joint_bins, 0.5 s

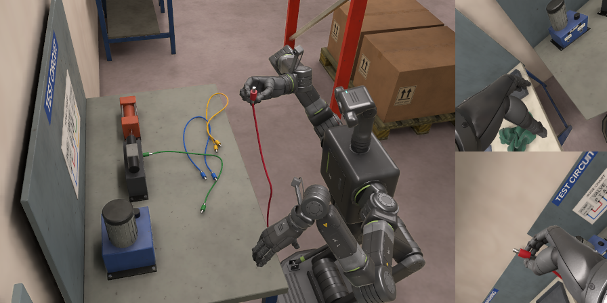R joints 150 22 -86 93 -121 59 -13, 440 68 1530, 49 86 13, 87 -49 0, 11, tips 14 32 124, 23 59 126, 6 56 125, -10 43 56, -22 42 51. L joints 107 61 -51 98 84 -114 33, 429 352 1195, -12 0 -99, -99 0 12, 96, tips 15 12 123, 21 -106 124, 4 -106 125, -13 -107 122, -28 -104 102. Torso joints 247. Base. Camera 739 1064 2264, -17 -72 -67, -98 21 1

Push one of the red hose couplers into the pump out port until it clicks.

128 128 128 128 128 128 128 0 128 128 128 128 128 128 128 128 128 128 128 128 128 128 128 128 128 128 128 128 128 128 255 128 128 128 128 128 128 128 128 128 128 128 128 128 128 128 128 136 129 128
